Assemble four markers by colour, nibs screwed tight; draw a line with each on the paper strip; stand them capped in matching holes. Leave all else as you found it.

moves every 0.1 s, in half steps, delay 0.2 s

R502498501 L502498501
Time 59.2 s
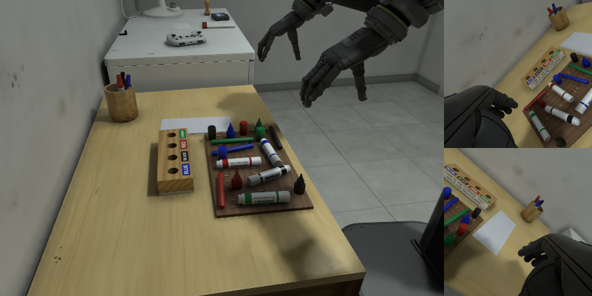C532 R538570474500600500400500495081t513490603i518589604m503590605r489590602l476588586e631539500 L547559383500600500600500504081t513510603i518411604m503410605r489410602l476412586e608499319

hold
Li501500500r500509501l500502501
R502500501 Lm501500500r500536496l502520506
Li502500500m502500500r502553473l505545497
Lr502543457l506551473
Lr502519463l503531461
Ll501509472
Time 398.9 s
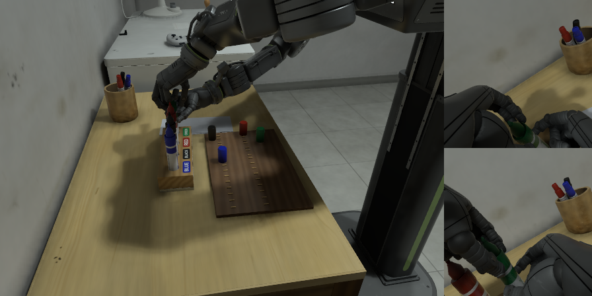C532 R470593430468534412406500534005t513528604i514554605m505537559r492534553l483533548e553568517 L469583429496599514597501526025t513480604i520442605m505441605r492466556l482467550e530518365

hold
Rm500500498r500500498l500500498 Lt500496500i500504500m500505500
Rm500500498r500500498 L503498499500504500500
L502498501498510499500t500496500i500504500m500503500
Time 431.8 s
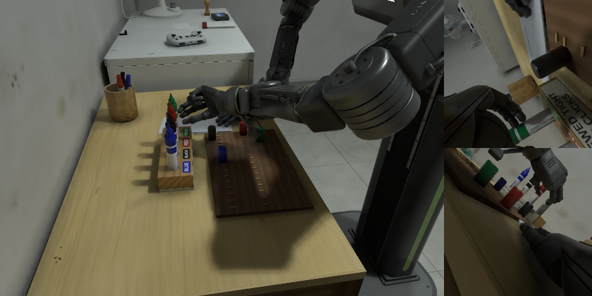C532 R512624465469591474430459442025t546587563i523621581m504629586r485622582l466603572e562550548 L476590426409530472530502405031t513483605i520439605m505439605r492466555l482467548e550546352

L463508476
L468506488
hold
hold
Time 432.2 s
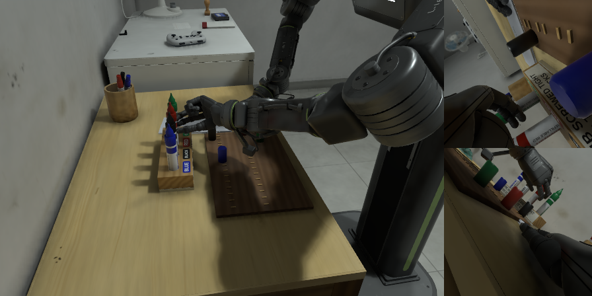C532 R512624465469591474430459442025t546587563i523621581m504629586r485622582l466603572e562550548 L474592417405524482518500402031t513483605i520439605m505439605r492466555l482467550e553543346

hold
hold
L501500498t500494500i500505500m500505500
hold
Lt500494500i500505500m500506500
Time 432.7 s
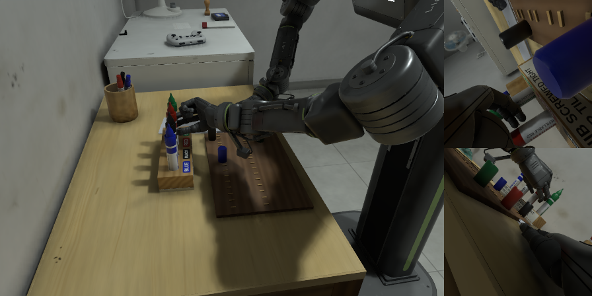C532 R512624465469591474430459442025t546587563i523621581m504629586r485622582l466603572e562550548 L471592417404524482518500402031t513483605i520439605m506439605r492466555l482467550e552543347

L500500500t500495500i500505500m500506500
Lt500496500i500505500m500506500
Lt500499500i500502500m500501500
Lt500492498i499503499m500503498r500500499l500500499
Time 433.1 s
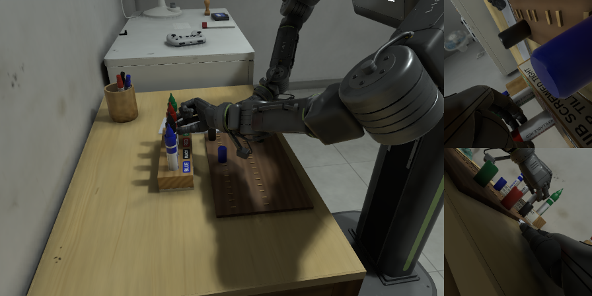C532 R512624465469591474430459442025t546587563i523621581m504629586r485622582l466603572e562550548 L471592416404524482518500402019t513476605i520445605m506445606r492466555l482467550e552544347

L501496498t501485495i499506498m499506497r500500498l500500498
L501486498t502481493i498508497m499509496r500500497l501500498
L503474499l501500498
L504456500505500498500t502482494i499510497m500510496r500500498l501500498
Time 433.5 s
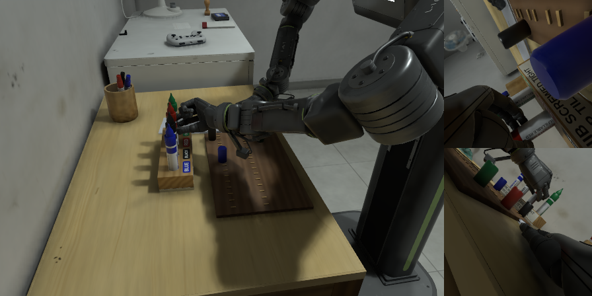C532 R512624465469591474430459442025t546587563i523621581m504629586r485622582l466603572e562550548 L471592417404524482518500402016t513475605i520446605m505446605r492466554l482467549e552544347

L508444502514498498500i499510497r500500498l500500498
L515434506534494495500r500500498l500500498
L525434513556492491500
L536440523580490485500r500500498l500500498
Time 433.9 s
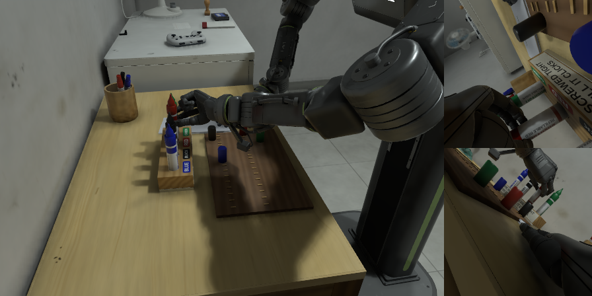C532 R512624465469591474430459442025t546587563i523621581m504629586r485622582l466603572e562550548 L471586417405525483519503402015t513474604i520447605m506447605r492466552l483467547e552541344

L539446533593488480500
L541456543602488476500
L539466551605492471500r500499498l500499499
L536476561607494467500
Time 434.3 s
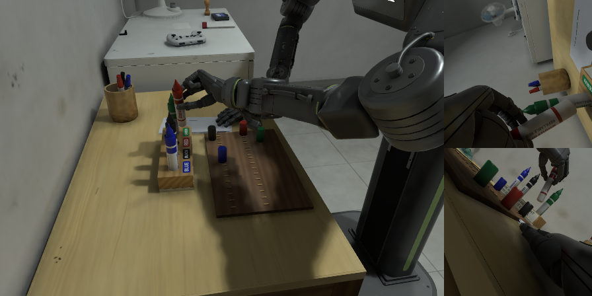C532 R512624465469591474430459442025t546587563i523621581m504629586r485622582l466603572e562550548 L476577420408538490526539412015t513474604i520447605m506447605r492466549l482467545e557544342

L533486567604496463500
L528496573603498461500
L524506575601498457500r499499499l500499499
L519516577598498454500e524556571
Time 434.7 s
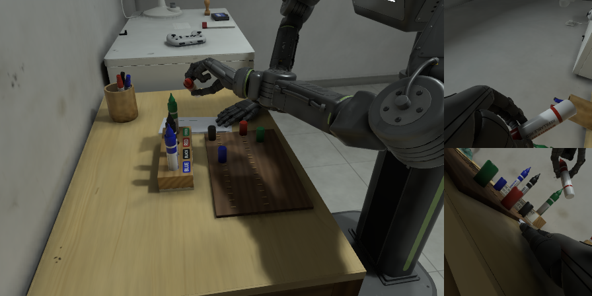C532 R512624465469591474430459442025t546587563i523621581m504629586r485622582l466603572e562550548 L483572431417554515541577450015t513474604i520447605m506447605r492466548l482466544e564554347

L514524577598498449500e523552577
L509530574595496445500
L505538570594494443500
L498544564590490438500
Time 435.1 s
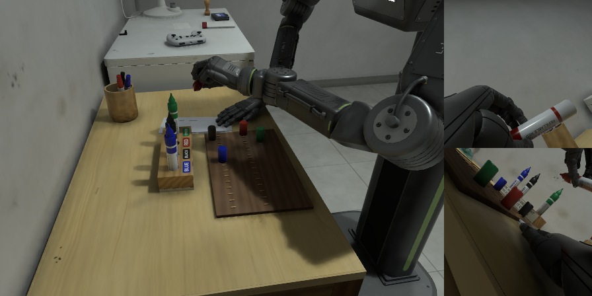C532 R512624465469591474430459442025t546587563i523621581m504629586r485622582l466603572e562550548 L486574443430556544559580492015t513474604i520447605m506447605r491465547l482465543e568564358

L493550557588486437500
L489552548586482434500
L483556538582478432500
L478558529576474431500
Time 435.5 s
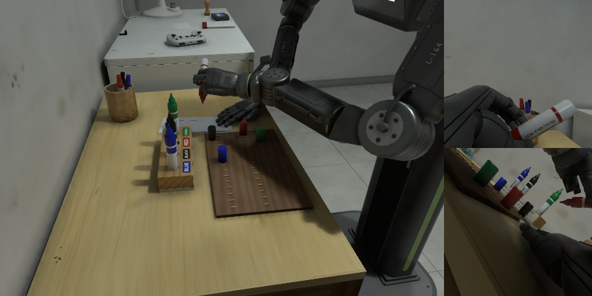C532 R512624465469591474430459442025t546587563i523621581m504629586r485622582l466603572e562550548 L486582457447544573583542536015t513474604i520447605m506447605r491465547l482465543e573571373

L477556519567472435500
Rm499497503 L479546510552474446500
L485532503536480460500
L493516501521488477500
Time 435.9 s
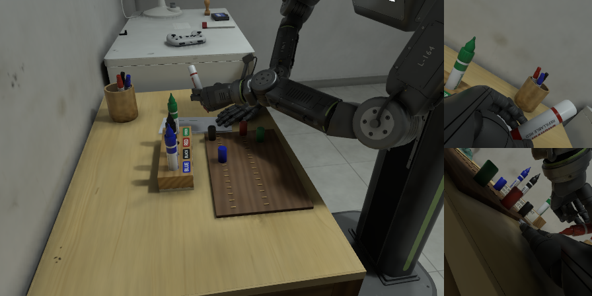C532 R512624465469591474430459442025t546587563i523621581m504629586r485622582l466603572e562550548 L483591464450527582583487555015t513474604i520447605m506447605r491465547l482465543e575573386

hold
L500500500
hold
hold
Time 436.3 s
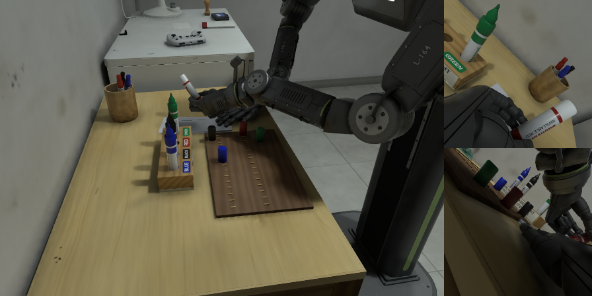C532 R512624465469591474430459442025t546587563i523621581m504629586r485622582l466603572e562550548 L480595464447523582573463557015t513474604i520447605m506447605r491465547l482465543e574573390

hold
L504512502500502500500
L504522505500504500500
Rm500498503 L502526505
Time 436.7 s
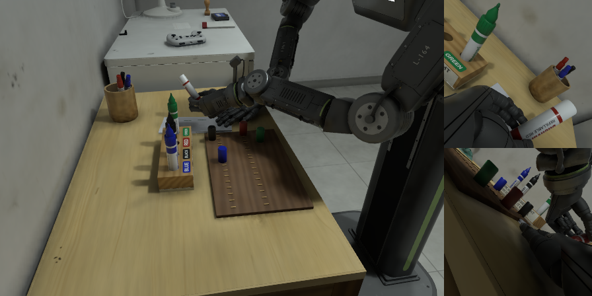C532 R512624465469591474430459442025t546587563i523621581m504629585r485622582l466603572e562550548 L480595465447523582573463557015t513474604i520447605m506447605r491465547l482465543e574573391

L499518502
L494512499
L489508499e482494500
L476506499e465488498
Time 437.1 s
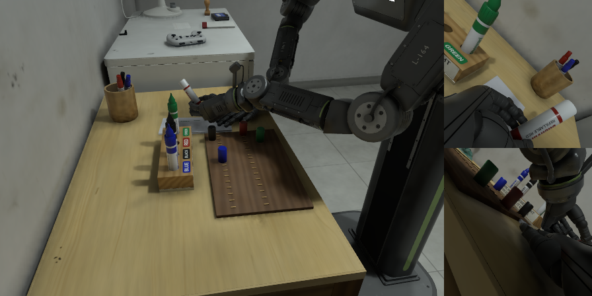C532 R512624465469591474430459442025t546587563i523621581m504629586r485622582l466603572e562550548 L480599465449523583574463556015t513474604i520447605m506447605r491465547l482465543e574573392

L465502498e453480496
Rm500497502 L458502499e445474497
L454500497e444470500
L454500497e443468502
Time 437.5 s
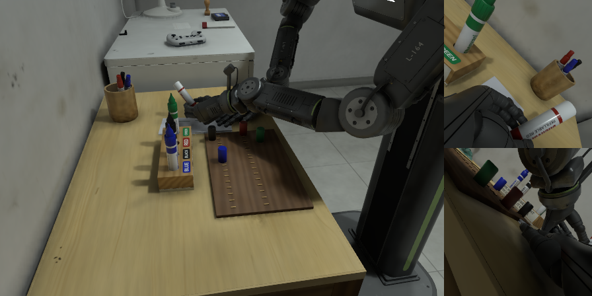C532 R512624465469591474430459442025t546587563i523621581m504629586r485622582l466603572e562550548 L477600465448523583574463556015t513474604i520447605m506447605r491465547l482465543e570572392

L454500497e445468506
L454500497e446466508
L454500499e449464512
L454498499e451462517
